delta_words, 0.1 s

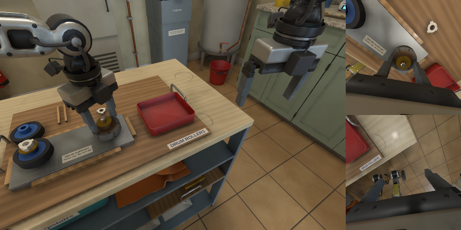R 207 224 299, 0 100 0, 98 0 19, 110. L -182 307 310, 1 100 0, 52 0 85, 54. Base. Camera 387, 0 68 73, 100 0 0

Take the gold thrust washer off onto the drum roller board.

L right 0 close 40 B500500500
